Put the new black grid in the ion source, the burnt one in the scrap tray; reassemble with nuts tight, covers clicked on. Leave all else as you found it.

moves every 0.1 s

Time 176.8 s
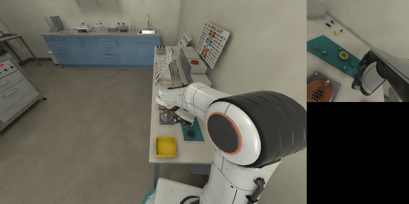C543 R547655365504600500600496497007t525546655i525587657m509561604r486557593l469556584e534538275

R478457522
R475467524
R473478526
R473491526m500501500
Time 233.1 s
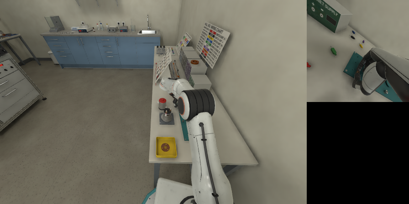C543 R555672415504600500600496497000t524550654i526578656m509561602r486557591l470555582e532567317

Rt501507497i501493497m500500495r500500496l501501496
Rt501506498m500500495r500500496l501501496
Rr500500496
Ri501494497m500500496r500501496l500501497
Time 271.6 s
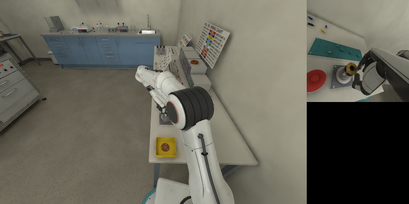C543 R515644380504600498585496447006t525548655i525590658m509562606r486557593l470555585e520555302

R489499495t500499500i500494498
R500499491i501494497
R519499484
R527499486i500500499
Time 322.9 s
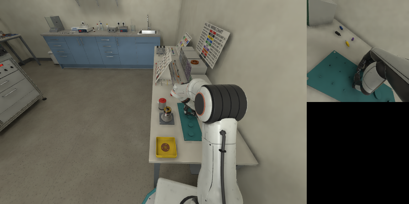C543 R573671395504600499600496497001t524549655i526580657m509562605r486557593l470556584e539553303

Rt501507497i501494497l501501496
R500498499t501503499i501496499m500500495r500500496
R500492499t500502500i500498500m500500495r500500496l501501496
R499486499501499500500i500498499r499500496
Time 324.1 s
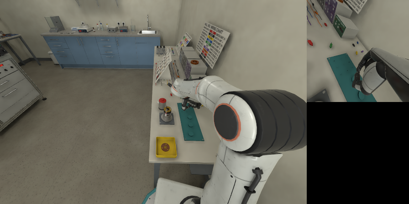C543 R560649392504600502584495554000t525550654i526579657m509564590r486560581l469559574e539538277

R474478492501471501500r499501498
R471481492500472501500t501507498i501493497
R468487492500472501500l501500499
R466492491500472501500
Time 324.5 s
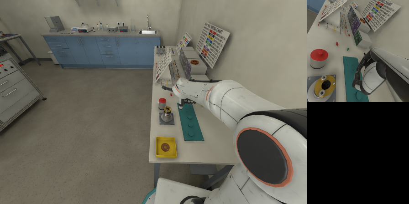C543 R547641390504600503554495584000t525550654i526579657m509564589r485560580l469559573e540535263

R469496492500473501500
R473499493500474502500
R476501494500477502500
R479501495500481502500
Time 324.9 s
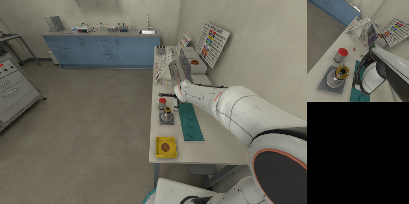C543 R535641387502600504517495598000t525551654i526579657m509564589r485560579l469559572e541534257

R482503496500487502500
R484504496500492502500
R490503497500496502500
hold
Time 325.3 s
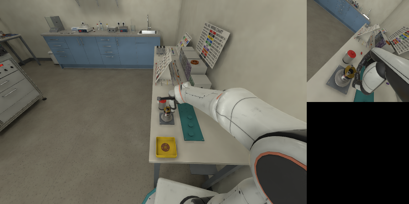C543 R528642385501600504503496600000t525551654i526579657m509564589r485560579l469559572e541534256

R500500499
hold
hold
hold
R501500500
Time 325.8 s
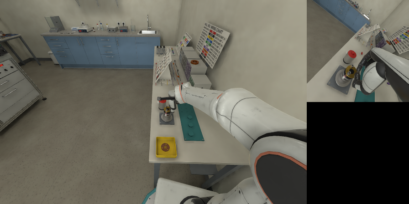C543 R527642385500600504503496600000t525551654i526579657m509564589r485560579l469559572e541534256

R501502502
R502502503
R501502501
R501501499
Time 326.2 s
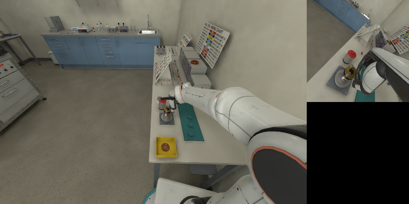C543 R528643386500600504503496600000t525551654i526579657m509564589r485560579l469559572e540534258

R500501499
R501501499
R500502499
hold
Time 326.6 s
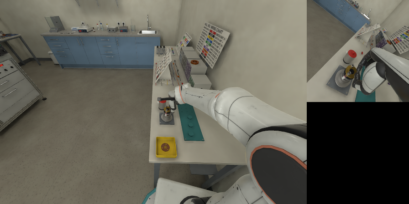C543 R528644386500600504503496600000t525551654i526579657m509564589r485560579l469559572e540534258

R501502499
hold
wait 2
Rt500505498i501494497
Rt500502499i500498499l500501500
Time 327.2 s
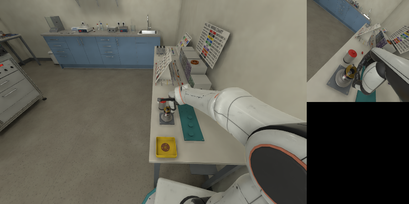C543 R528645386500600504503496600001t525549655i526579657m509564589r485561579l468560572e540534258

Rt500499500i500501500l500500501
Rt500499500l500499500
Rt500498500i500502500l501499500
R500500500t500498500i500502500
Rt500496500i499504500
Rt500496500
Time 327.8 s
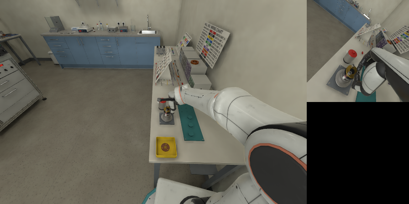C543 R528645386500600504503496600006t525546655i525583657m509564589r485561579l469559572e540534259

R501499499t500498500i499503500m500499502r500499501l501500501
Rt500501500i500502500m500499507r500498506l500500504
Rt500503500m500499508r500498505l501498504
R497498494m500500509r500498509l501497508
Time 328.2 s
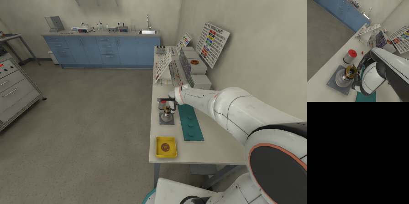C543 R528645386500600504503496600006t525547655i525586657m509563597r485558584l469557576e540534258

R494497488m499501505l501499505
R499496489m499500503r500500505l500500505
R508498495m500500503r500500503l501500502
R512500495i500496498r500500503l501499503
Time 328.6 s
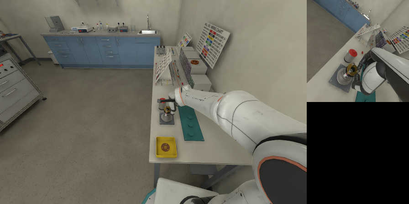C543 R528644383500600505503495600008t525547655i525590659m509563602r486558591l469556582e541534255

R512500491i500495497m500500503
R510500490i501494497m500499502
R509500493i501492496
R506500509i501492497m500499501
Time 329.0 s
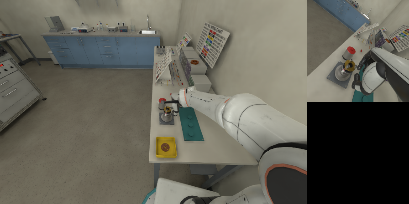C543 R532644381500600504503496600005t525547655i525585656m509562604r486557593l470556584e541534253

R502499528
R497500524i500501501m500500501r500500501
R492500507l500500501
R489498496i500503501
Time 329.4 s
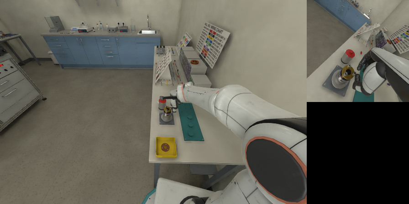C543 R530644388500600504503496600005t521547655i526585656m509562605r486557594l469556584e540534260

R486499495
R486499498
R488499500t504503499l501500500
R494499493t503503498
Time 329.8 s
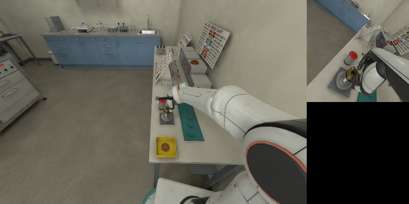C543 R525644388500600504503496600006t525547655i526586656m509562605r486557594l470556585e540534260

R502500483t502503499
R508499484t499500500
R512499493
R513501495
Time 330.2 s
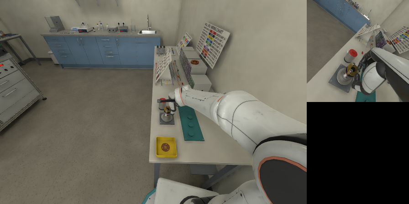C543 R528644383500600505503495600007t525548654i525590657m509562605r486557594l470556585e541534255

R512501492i500496499
R511501490i500494498
R510501492i500492498
R506500509
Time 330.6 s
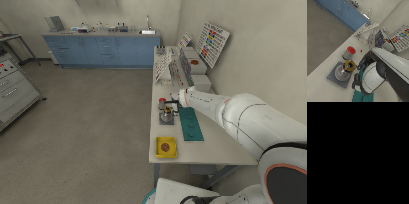C543 R532644381500600504503496600005t524547654i525585656m509562605r486557594l470556585e541534253

R502499528i500496499
R497500524i500501500
R492500507
R489498496
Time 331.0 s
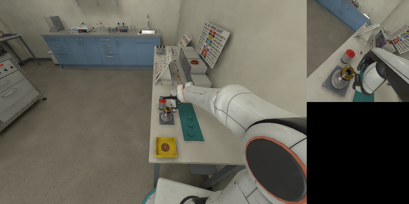C543 R530644388500600504503496600005t521547655i525585656m509562605r486557594l470556585e540534260

R487499495i500501500
R486499498t505502500
R487499499t505503499
R494499493
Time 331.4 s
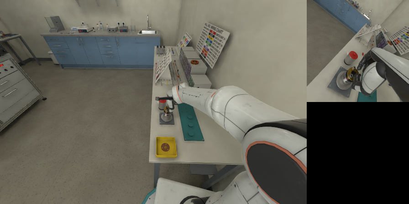C543 R525644387500600504503496600005t525547655i525586656m509562605r486557594l470556585e540534260

R502500484
R508499485t499500500
R512499492
R513500495
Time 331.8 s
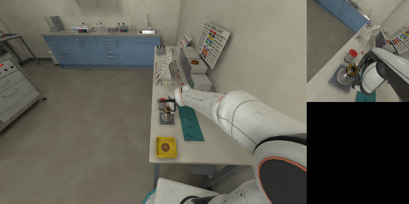C543 R528644383500600505503495600007t525548654i525590658m509562605r486557594l470556585e541534255

R513501492i500496499
R511501490i500494498
R509501492
R506501509i501493498
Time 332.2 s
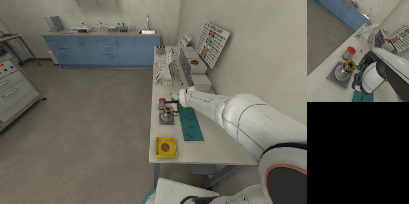C543 R532644381500600504503496600005t525547654i525585656m509562605r486557594l470556585e541534253

R503500528
R497500525i500501500
R492499506
R488498496i500502501
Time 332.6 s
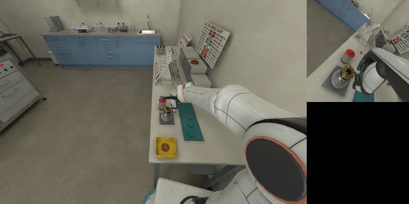C543 R531645388500600503503497600005t522547654i525585656m509562605r486557594l470556585e540534260

R486498495
R485499497t506501500
R487499499t506502500
R494499493t504503499
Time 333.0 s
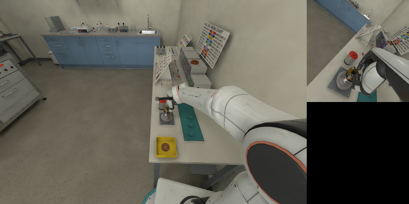C543 R525644387500600504503496600005t526547655i526586657m509562605r486557594l470556585e540534260

R502500484t501501500
R508500485t499500500
R512500493
R514500495
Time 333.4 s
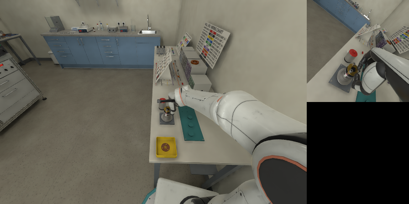C543 R528644383500600505503495600007t525548655i525590658m509562605r486557594l470556585e541534255

R513500491i500496498
R511500490
R509501493i500493497
R506500509i501493497
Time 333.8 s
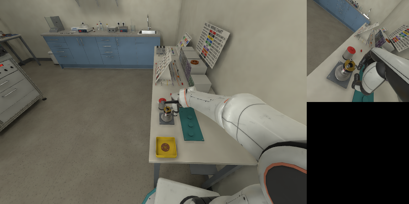C543 R532645381500600504503496600005t525547655i525586656m509562605r486557594l470556585e541534253

R502499528t499500500
R497500524i500500501
R492500507i500502501
R489498496
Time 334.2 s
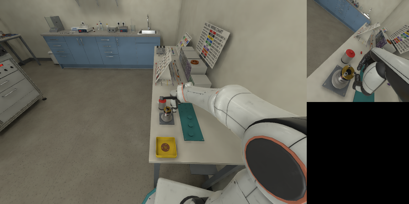C543 R530645388500600504503496600005t521547655i526585656m509562605r486557594l470556585e540534261

R487498495t503500500
R486499497
R487499499t505503499
R494499493t504504499
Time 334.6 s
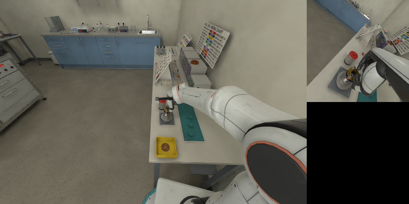C543 R525645387500600504503496600006t525547655i526586656m509562605r486557594l470556585e540534260

R502500484t501502499
R508500485t499500500
R512499493
R513500495
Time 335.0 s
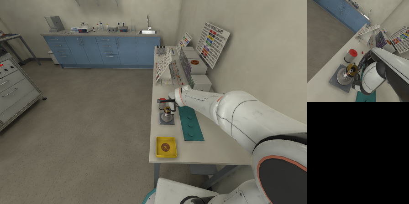C543 R528644383500600505503495600007t525548654i525590658m509562605r486557594l470556585e541534255

R513501491
R511501490i500494498
R509501492
R506500509i501493498
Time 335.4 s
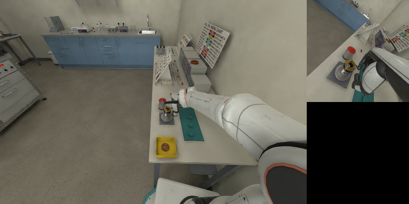C543 R532645381500600504503496600005t525547655i525586656m509562605r486557594l470556585e541534253

R503499528i500495498
R497500525i499500500
R492500507i500502501
R489498496
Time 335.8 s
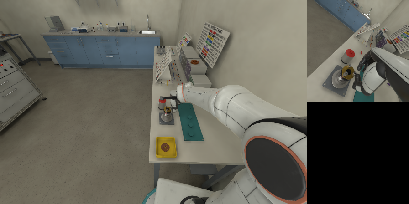C543 R530645388500600504503496600005t521547655i525585656m509562605r486557594l470556585e540534261

R487498495
R489498497t506500500
R494499499
Rt504503499
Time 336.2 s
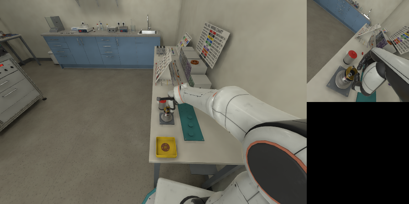C543 R527645388500600504503496600007t525545655i526586657m509562605r486557594l470556585e540534260

Rt502504499
hold
R497499500t501504499
R493499500t500504499
R495499493
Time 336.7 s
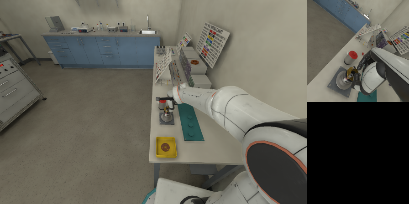C543 R525645388500600504503496600004t526548655i526586657m509562605r486557594l470556585e540534260

R502500484t499500500
R508500485t499498500
R512499493
R513500494t499499500
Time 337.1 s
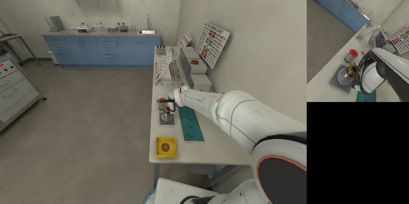C543 R527644383500600505503495600006t525548654i525589658m509562605r486557594l470556585e541534255

R512501491i500496498
R511501490
R510501493i501492497
R506500509i501493497
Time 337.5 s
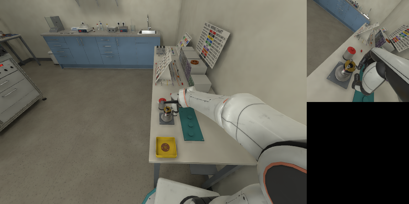C543 R532645381500600504503496600006t525547654i525587657m509562605r486557594l470556585e541534253

R502499528
R497500524i500501500
R492500507i500502501
R489498496
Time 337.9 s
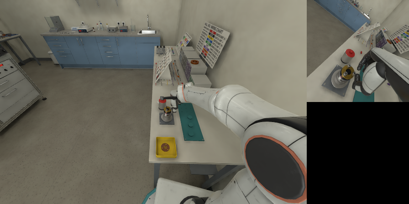C543 R531645389500600504503496600005t522547655i526585656m509562605r486557594l470556585e540534260

R487498495
R486499498t505501500
R487499500t505503499
R494499493
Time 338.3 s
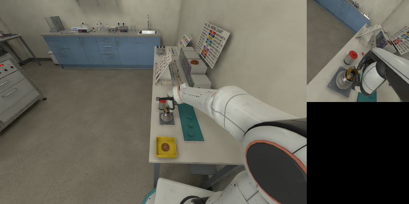C543 R525645388500600504503496600006t525546655i526586656m509562605r486557594l470556585e540534260

R502500483t501502499
R508500484t499500500
R511499493
R513500495
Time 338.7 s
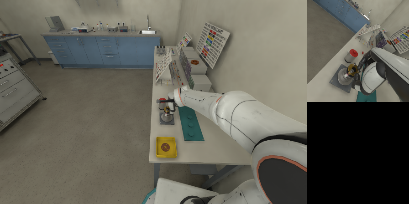C543 R527645383500600505503495600006t525548654i525589657m509562605r486557594l470556585e541534255

R513500491
R512501490i500494498
R510502493
R506501509i500493498
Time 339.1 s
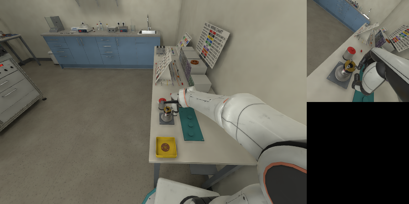C543 R532645381500600504503496600005t525548654i525586656m509562605r486557594l470556585e541534253

R502499528
R497500524i500501500
R492500507
R489498496i500502501
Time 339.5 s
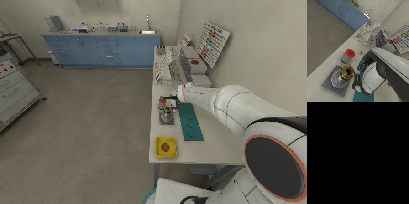C543 R531645389500600503503497600005t522547654i525585656m509562605r486557594l470556585e540534261

R487498495
R485499497t505501500
R487499499t505503500
R495500493t503503499
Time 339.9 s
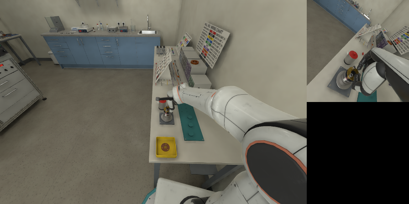C543 R525645388500600504503496600006t525547655i525586657m509562605r486557594l470556585e540534260

R502500484t501501500
R508499485t499500500
R511499493
R513500495
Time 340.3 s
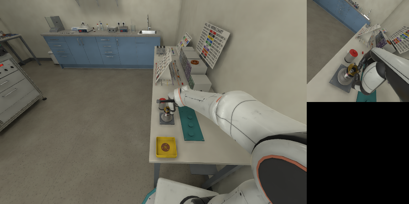C543 R527645383500600505503495600006t525548655i525589658m509562605r486557594l470556585e541534255

R513501492i500496498
R512501490i500494498
R509501492i500493497
R505500506i501493497
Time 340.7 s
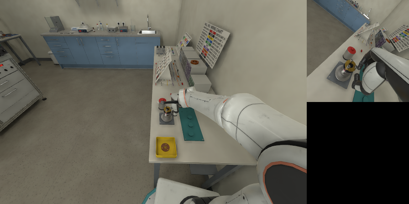C543 R532645381500600504503496600005t525548655i525587657m509562605r486557594l470556585e541534253

R502499522
R497499520i500500501
R491499507i500502501
R488498500
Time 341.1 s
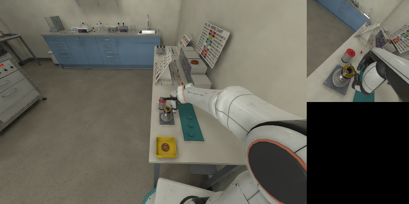C543 R530645387500600504503496600005t524547655i525585656m509562605r486557594l470556585e541534259

R488499500
R489499501t501501499
R490499501
R495499493t501503499
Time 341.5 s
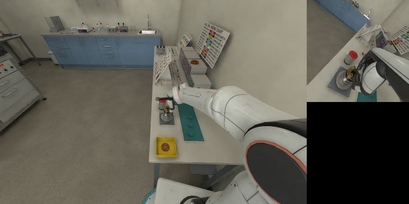C543 R525645388500600504503496600006t524546655i526586656m509562605r486557594l470556585e540534260

R502500484
R508500485t500501500
R512500493t500499500
R514500495
